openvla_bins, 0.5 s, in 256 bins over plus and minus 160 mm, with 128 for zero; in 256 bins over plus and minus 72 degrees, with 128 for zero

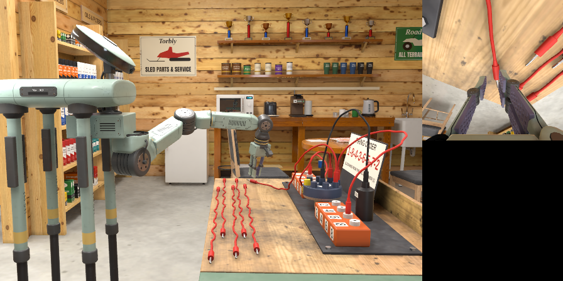R 210 151 1905, -13 93 34, -86 7 -50, 24. Base. Camera 432, 0 -99 -12

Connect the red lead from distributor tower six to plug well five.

127 149 125 128 120 127 50 128 128 128
